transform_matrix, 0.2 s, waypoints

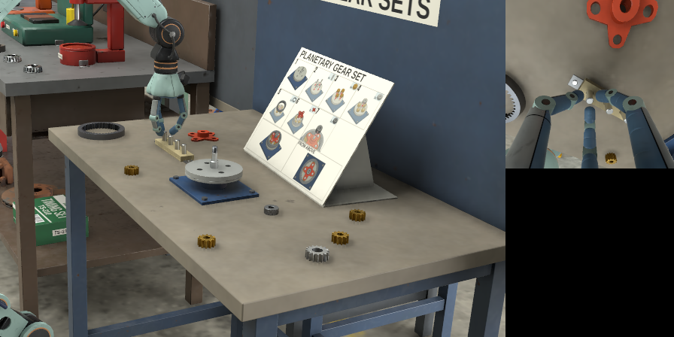R 460 -186 44, 0 0 -100, -27 -96 0, 22, tips 0 -19 147, 16 10 146, -16 10 146. Base. Camera -891 -1692 619, 71 63 -32, 67 -74 5
matrix: 0.964 -0.268 -0.005 0.460 -0.268 -0.964 -0.002 -0.186 -0.004 0.003 -1.000 0.044; gripper: 0.022; thumb: 0.000 -0.019 0.147; index: 0.016 0.010 0.146; middle: -0.016 0.010 0.146
base: 0.000 0.000 0.000

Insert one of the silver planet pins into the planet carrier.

matrix: 0.964 -0.267 -0.003 0.460 -0.267 -0.964 -0.003 -0.186 -0.002 0.003 -1.000 0.034; index: 0.016 0.010 0.147; middle: -0.016 0.010 0.147
